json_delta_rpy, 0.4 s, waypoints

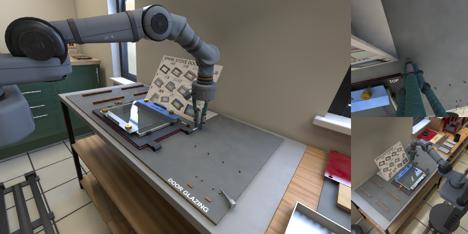R 714 -144 28, 7 0 -100, 51 -86 3, 18. Base. Camera 123 -526 385, 67 61 -43, 69 -72 7

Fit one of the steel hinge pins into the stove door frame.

{"arm": {"position": {"x": -10.6, "y": 0.4, "z": 0.7}, "rotation": {"roll": 0.0, "pitch": 0.2, "yaw": 0.0}, "grip": 0.00}}
